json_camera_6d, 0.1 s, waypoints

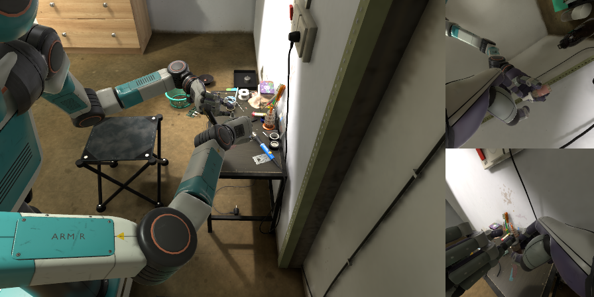R 32 -80 926, -22 -13 97, 96 -23 18, 14, tips 15 33 122, 24 62 123, 6 62 122, -8 29 66, -17 31 59. L 15 -121 903, 97 25 -6, 22 -67 71, 9, tips 15 -28 122, 15 -68 123, 6 -36 85, -9 -32 77, -18 -33 68. Camera 1223, 0 -70 -72
{"right": {"position": [0.032, -0.080, 0.926], "rotation": [-0.197, -0.965, -0.175, 0.956, -0.228, 0.182], "gripper": 0.014, "thumb": [0.015, 0.033, 0.122], "index": [0.024, 0.062, 0.123], "middle": [0.006, 0.062, 0.122], "ring": [-0.008, 0.029, 0.066], "little": [-0.017, 0.031, 0.059]}, "left": {"position": [0.015, -0.121, 0.903], "rotation": [-0.134, 0.700, 0.701, 0.216, -0.670, 0.711], "gripper": 0.009, "thumb": [0.015, -0.028, 0.122], "index": [0.015, -0.068, 0.123], "middle": [0.006, -0.036, 0.085], "ring": [-0.009, -0.032, 0.077], "little": [-0.018, -0.033, 0.068]}}

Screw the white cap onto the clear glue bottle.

{"right": {"position": [0.032, -0.080, 0.925], "rotation": [-0.196, -0.965, -0.174, 0.957, -0.226, 0.180], "gripper": 0.000, "thumb": [0.016, 0.040, 0.120], "index": [0.023, 0.059, 0.122], "middle": [0.006, 0.060, 0.121], "ring": [-0.008, 0.029, 0.064], "little": [-0.016, 0.031, 0.060]}, "left": {"position": [0.007, -0.143, 0.885], "rotation": [-0.475, 0.782, 0.404, -0.147, -0.524, 0.839], "gripper": 0.010, "thumb": [0.015, -0.026, 0.121], "index": [0.015, -0.068, 0.123], "middle": [0.006, -0.036, 0.086], "ring": [-0.009, -0.032, 0.077], "little": [-0.018, -0.033, 0.070]}}
